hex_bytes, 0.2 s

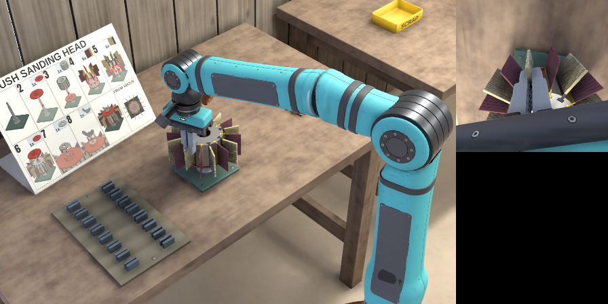R -124 1095 1290, -1 100 -3, -90 0 44, 4. Camera 2025, -2 65 76, 100 3 0

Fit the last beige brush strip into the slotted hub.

7FB80185A8008007FFFED
